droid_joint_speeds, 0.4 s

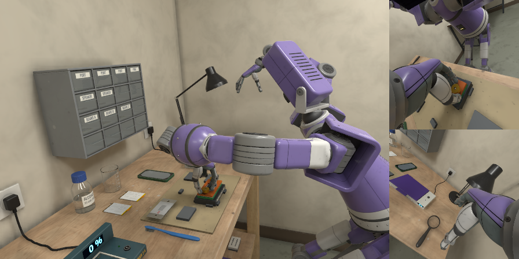R joints 64 126 -1 99 125 -78 6, 377 -423 313, 0 0 -100, 100 0 0, 96, tips 15 -12 123, 21 106 124, 4 106 125, -13 107 122. L joints 147 50 -114 85 141 -92 -100, 474 218 65, 0 1 -100, 65 76 0, 29, tips 15 -25 124, 24 -69 125, 7 -69 125, -10 -41 62. Torso joints 315. Base. Camera 248 986 497, 30 -92 -26, -96 -29 -8

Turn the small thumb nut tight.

[0.00, 0.00, 0.00, 0.00, 0.00, 0.00, 0.00, 0.00, 0.000, 0.000, 0.000, 0.000, 0.000, 0.000, 0.000, 0.000, 0.000, 0.000, 0.000, 0.000, 0.16, 0.71, 0.07, 0.84, -0.62, 1.13, 2.06, 0.68, 0.000, 0.000, 0.000, 0.000, -0.002, 0.003, 0.000, -0.001, 0.003, 0.000, -0.001, 0.003, -0.001, 0.000, 0.000, 0.000]
